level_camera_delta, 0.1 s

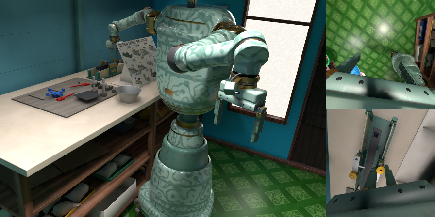R -303 487 1968, 1 100 1, 100 -1 4, 23. L 217 334 681, 0 100 0, -64 0 77, 110. Base. Camera 603, 3 39 92, 100 -7 0

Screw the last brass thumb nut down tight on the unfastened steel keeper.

R500505501500500500477 L500500500 B500500500
